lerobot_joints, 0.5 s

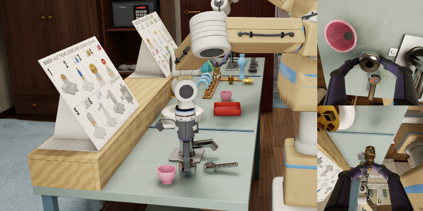R joints 128 52 -118 123 -43 29 -7, 339 -164 242, 0 58 -82, -100 1 0, 1, tips 0 -9 145, 0 9 146. L joints 101 32 -125 103 -59 3 -100, 381 265 28, 0 0 -100, 18 -98 0, 45, tips 0 30 145, 0 -32 146. Torso joints 538. Base. Camera 150 1428 589, 24 -92 -30, -97 -24 -5
{"right_j1.pos": 127.9, "right_j2.pos": 52.4, "right_j3.pos": -117.8, "right_j4.pos": 123.2, "right_j5.pos": -42.9, "right_j6.pos": 28.7, "right_j7.pos": -6.9, "right_grip.pos": 1, "right_thumb_x.pos": 0.0, "right_thumb_y.pos": -8.7, "right_thumb_z.pos": 144.9, "right_index_x.pos": 0.0, "right_index_y.pos": 8.6, "right_index_z.pos": 145.7, "left_j1.pos": 101.5, "left_j2.pos": 31.6, "left_j3.pos": -125.0, "left_j4.pos": 102.8, "left_j5.pos": -59.2, "left_j6.pos": 2.5, "left_j7.pos": -100.3, "left_grip.pos": 35, "left_thumb_x.pos": 0.0, "left_thumb_y.pos": 29.8, "left_thumb_z.pos": 145.3, "left_index_x.pos": 0.0, "left_index_y.pos": -31.6, "left_index_z.pos": 146.1, "t1.pos": 538.4, "forward.pos": 0.0, "left.pos": 0.0, "turn_left.pos": 0.0}

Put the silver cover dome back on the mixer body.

{"right_j1.pos": 128.0, "right_j2.pos": 52.4, "right_j3.pos": -117.8, "right_j4.pos": 123.2, "right_j5.pos": -42.9, "right_j6.pos": 28.7, "right_j7.pos": -6.9, "right_grip.pos": 0, "right_thumb_x.pos": 0.0, "right_thumb_y.pos": 21.2, "right_thumb_z.pos": 125.9, "right_index_x.pos": 0.0, "right_index_y.pos": -36.5, "right_index_z.pos": 107.1, "left_j1.pos": 114.3, "left_j2.pos": 33.1, "left_j3.pos": -120.8, "left_j4.pos": 108.4, "left_j5.pos": -67.2, "left_j6.pos": 13.0, "left_j7.pos": -96.7, "left_grip.pos": 24, "left_thumb_x.pos": 0.0, "left_thumb_y.pos": -5.8, "left_thumb_z.pos": 129.5, "left_index_x.pos": 0.0, "left_index_y.pos": 19.5, "left_index_z.pos": 119.1, "t1.pos": 538.5, "forward.pos": 0.0, "left.pos": 0.1, "turn_left.pos": 0.0}
